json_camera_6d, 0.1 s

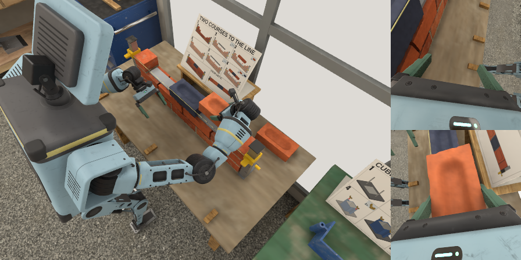R 124 -90 1130, -44 -3 90, 74 -57 35, 102. L -206 -108 1221, 51 79 35, -70 61 -37, 110. Base. Camera 1191, 0 -52 -85
{"right": {"position": [0.124, -0.090, 1.130], "rotation": [-0.501, -0.819, -0.280, 0.743, -0.573, 0.347], "gripper": 0.102}, "left": {"position": [-0.206, -0.108, 1.221], "rotation": [0.504, 0.053, -0.862, -0.697, 0.614, -0.370], "gripper": 0.110}, "base": [0.000, 0.000, 0.000]}

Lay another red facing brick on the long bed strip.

{"right": {"position": [0.121, -0.070, 1.155], "rotation": [-0.501, -0.819, -0.280, 0.743, -0.573, 0.347], "gripper": 0.089}, "left": {"position": [-0.207, -0.108, 1.220], "rotation": [0.503, 0.053, -0.863, -0.697, 0.615, -0.369], "gripper": 0.110}, "base": [0.000, 0.000, 0.000]}
